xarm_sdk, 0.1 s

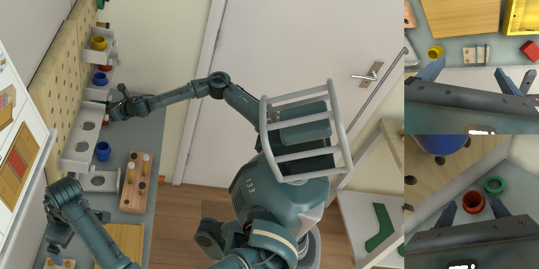R 720 -280 82, 78 -20 -60, -25 -97 0, 70. L 511 328 243, 0 0 -100, 0 100 0, 110. Base. Camera 228 693 1133, 6 -69 -72, -94 -28 18
right.set_servo_cartesian([719.5, -279.9, 81.8, 179.6, -53.4, -14.3])
right.set_gripper_position(541)
left.set_servo_cartesian([510.8, 328.3, 243.1, -180.0, 0.0, -180.0])
left.set_gripper_position(850)
base.move(0.0, 0.0, 0.0)

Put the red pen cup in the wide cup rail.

right.set_servo_cartesian([731.5, -283.5, 67.2, 179.8, -53.6, -14.4])
left.set_servo_cartesian([510.8, 328.3, 243.0, -180.0, 0.0, -180.0])
base.move(0.1, 0.0, 0.0)
